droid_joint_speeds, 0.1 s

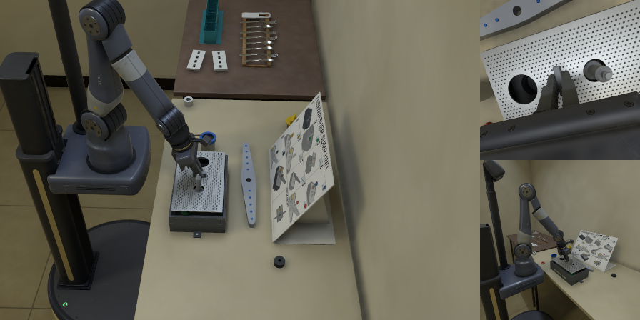R joints 25 14 127 24 21 -46, 361 -102 110, 35 0 -94, 0 -100 0, 9. Torso joints 524. Base. Camera 482 -1328 1332, 0 73 -69, 100 1 2

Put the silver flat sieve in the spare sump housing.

[-0.01, 0.13, 0.03, 0.19, -0.15, -0.19, 1.00, 0.000, 0.000, 0.000, 0.00]
